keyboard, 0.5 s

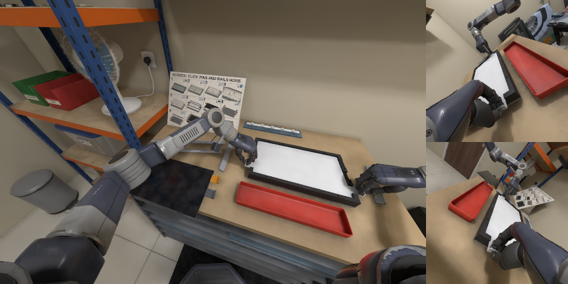R 527 464 249, -12 99 11, -90 -15 40, 0, tips 15 40 123, 23 51 125, 7 53 125, -10 40 63, -21 40 57. L 138 463 384, 17 99 2, -96 16 23, 0, tips 15 -41 123, 24 -53 125, 7 -55 125, -10 -40 64, -21 -39 58. Base. Camera 514, 0 68 73, 100 0 0

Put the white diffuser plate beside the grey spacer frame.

R> r3 thumb 0 1 1 ring 0 0 -3 little 0 0 -3 L> d1 r4 thumb 0 -2 -2 index -1 2 -2 middle 0 1 -1 ring 0 0 -5 little 0 -1 -3
